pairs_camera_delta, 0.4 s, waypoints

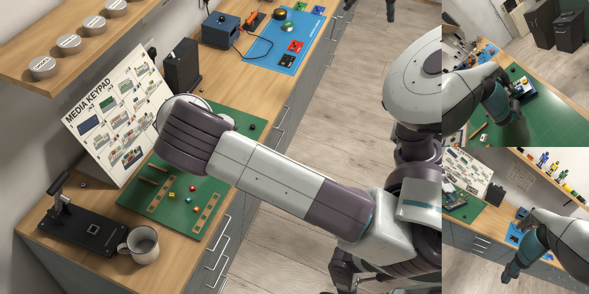R 482 -442 1279, -1 64 77, -86 -40 32, 119, tips 21 -14 152, 30 130 154, 6 130 155. L 7 -8 1372, 3 61 79, -64 62 -45, 10, tips 24 -36 134, 27 -79 133, 9 -54 93. Camera 1097, 1 -64 -77

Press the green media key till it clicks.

R: position x=-2 y=+0 z=+0 rotation rx=+0.0 ry=+0.1 rz=-0.1 thumb thumb_x=+0 thumb_y=+0 thumb_z=+0 index index_x=+0 index_y=+0 index_z=+0 | L: position x=-2 y=+12 z=+11 rotation rx=-0.4 ry=-0.2 rz=+0.1 grip=+1 thumb thumb_x=+0 thumb_y=+0 thumb_z=+0 index index_x=-1 index_y=-2 index_z=+4 middle middle_x=+0 middle_y=+0 middle_z=+0
